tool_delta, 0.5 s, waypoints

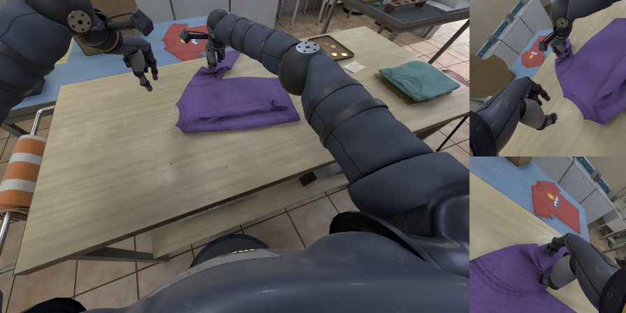R -86 421 680, -1 100 0, -26 0 97, 44, tips 15 17 124, 24 76 125, 6 77 125, -10 40 66, -21 39 59. L -225 294 426, 0 100 0, -9 0 -100, 18, tips 15 -24 125, 15 -70 126, 7 -44 75, -10 -40 66, -22 -39 60. Base. Head -15 58. Camera 1297, 0 85 53, 100 0 0

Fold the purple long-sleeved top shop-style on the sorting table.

R500497502500500500490t500506500i500494500m500495500r500500500l500500500 L500500500500500500501t500500500i500500500m500500500r500500500l500500500
